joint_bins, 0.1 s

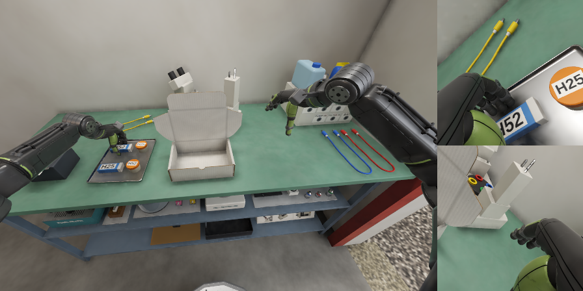R joints 68 57 -45 109 63 -74 28, 545 -252 211, 20 7 -98, 94 26 21, 96, tips 15 -12 123, 21 106 124, 4 106 125, -13 107 122, -28 104 102. L joints 75 43 -77 56 71 -51 15, 674 361 22, -1 0 -100, -100 1 1, 54, tips 15 -12 125, 21 -81 126, 4 -81 125, -12 -82 121, -27 -84 109. Torso joints 321. Base. Camera 106 -8 516, 73 -8 -68, -10 -99 0

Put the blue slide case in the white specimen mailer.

128 128 128 128 128 128 128 255 128 128 128 128 128 128 128 128 128 128 128 128 128 128 128 128 128 128 128 128 128 128 105 128 118 128 128 138 128 128 138 128 128 138 128 128 139 127 128 128 128 128
